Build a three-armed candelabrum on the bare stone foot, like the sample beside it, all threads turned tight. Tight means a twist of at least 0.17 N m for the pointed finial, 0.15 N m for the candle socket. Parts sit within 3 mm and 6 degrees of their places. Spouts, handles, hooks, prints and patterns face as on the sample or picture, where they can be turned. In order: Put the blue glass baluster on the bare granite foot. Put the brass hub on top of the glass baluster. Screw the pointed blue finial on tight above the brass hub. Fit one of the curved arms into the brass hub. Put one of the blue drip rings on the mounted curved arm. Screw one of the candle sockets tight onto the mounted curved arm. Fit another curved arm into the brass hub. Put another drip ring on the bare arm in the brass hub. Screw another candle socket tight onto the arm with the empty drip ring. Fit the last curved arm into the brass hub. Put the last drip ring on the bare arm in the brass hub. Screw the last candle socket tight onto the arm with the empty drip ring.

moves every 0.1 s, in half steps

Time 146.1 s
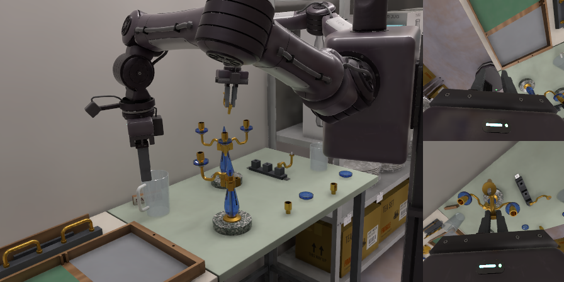C517 R507587640489599489594514532012e587513625 L461580466501600501479500598035e509504409

R471498390512444501500
R501498382512444501500e495476489
R522496382510444500500e504474491
R533498384509444497500e501480491
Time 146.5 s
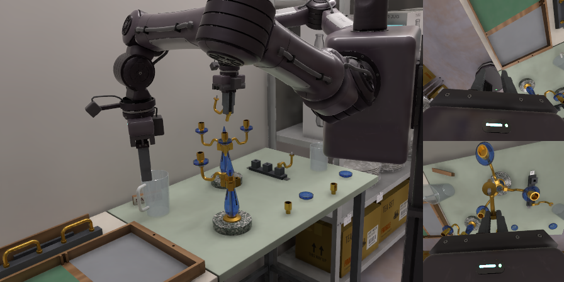C517 R508587614494600494571509570012e586508623 L461580465501600501479499598035e509504409

R535500393507448497500e493480488
R528498405507454497500e489468480
R521502423505462496500e481470478
R511506437502470497500
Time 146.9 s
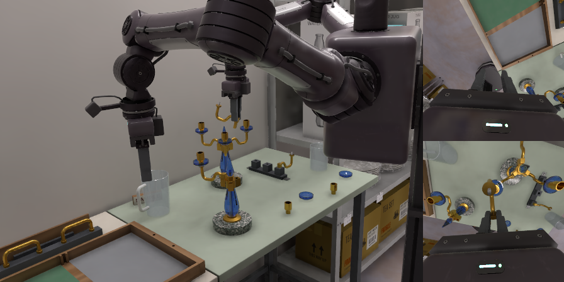C517 R513588594498600498544503590012e585502619 L461580465501600501479499598035e509503409

R504520447502472497500
R500536454504468498500
R500540468503470499500
R500534486501480498500
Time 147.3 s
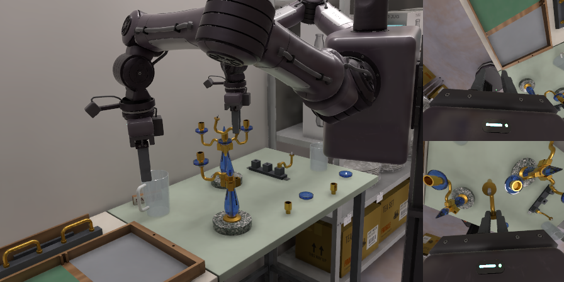C517 R513596586500600500523500597012e578503616 L461580465501600501479499598035e509504409

R502520497500488500500
R503508499 L504498501
hold
hold
hold
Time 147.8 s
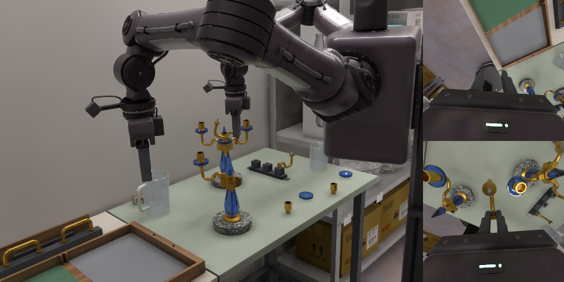C517 R513598585500600500520500598012e577504616 L461580465501600501479499598035e509504409

hold
hold
R505498503
hold
hold
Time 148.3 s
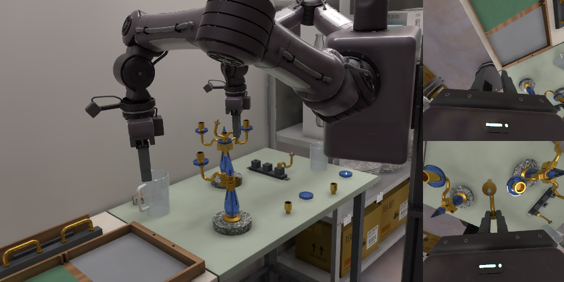C517 R513598586500600500520500598012e577504616 L461580465501600501479499598035e509504409

hold
hold
B497507492
B493519478
B489533462
